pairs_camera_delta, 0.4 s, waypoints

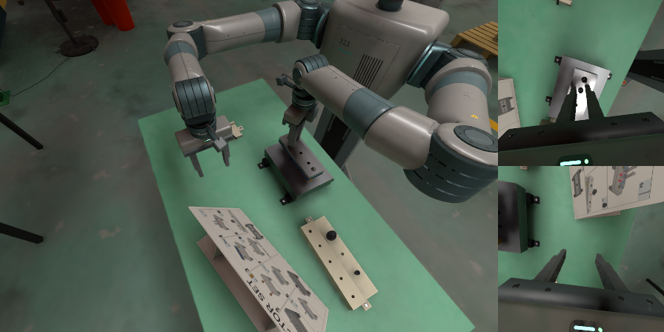R -106 2 660, 1 54 84, -90 38 -23, 72. L 153 -89 757, 1 54 84, 60 -68 42, 20. Base. Camera 741, -1 -54 -84

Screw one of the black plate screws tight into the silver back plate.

R: position x=+0 y=+0 z=+0 rotation rx=+0.1 ry=+0.1 rz=+0.0 | L: position x=+0 y=-3 z=-5 rotation rx=-0.1 ry=-2.1 rz=-3.4 | base forward=+0 left=+0 turn_left=+0.0
